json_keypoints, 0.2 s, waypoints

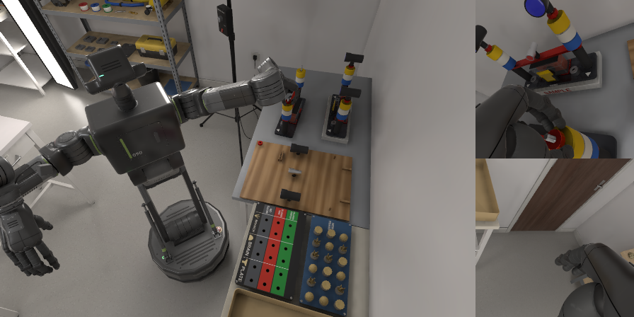R 381 -306 449, 0 0 -100, 100 0 0, 96, tips 15 -12 123, 21 106 124, 4 106 125, -13 107 122, -28 104 102. L 29 671 228, 0 0 -100, -22 -98 0, 25, tips 20 -28 124, 25 -65 126, 5 -72 126, -10 -40 61, -21 -40 55. Base. Camera 848 20 1126, -56 25 -79, 46 89 -5
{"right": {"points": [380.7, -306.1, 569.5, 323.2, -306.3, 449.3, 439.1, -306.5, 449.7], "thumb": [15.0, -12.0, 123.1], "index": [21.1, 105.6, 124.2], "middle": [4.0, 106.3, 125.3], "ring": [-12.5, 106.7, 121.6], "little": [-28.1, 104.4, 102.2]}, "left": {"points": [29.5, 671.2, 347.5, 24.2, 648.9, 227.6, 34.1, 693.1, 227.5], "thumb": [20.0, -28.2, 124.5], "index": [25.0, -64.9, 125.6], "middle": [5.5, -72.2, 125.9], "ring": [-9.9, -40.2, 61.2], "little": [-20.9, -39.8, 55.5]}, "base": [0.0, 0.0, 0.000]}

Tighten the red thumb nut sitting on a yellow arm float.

{"right": {"points": [380.4, -305.9, 569.7, 322.9, -306.1, 449.4, 438.9, -306.4, 449.9]}, "left": {"points": [27.2, 671.4, 347.7, 17.9, 659.9, 227.7, 36.4, 682.2, 227.6], "thumb": [18.5, -58.3, 112.6], "index": [22.2, -50.5, 120.8], "middle": [5.8, -55.7, 119.9], "ring": [-9.9, -40.2, 59.5], "little": [-20.9, -39.8, 53.5]}}
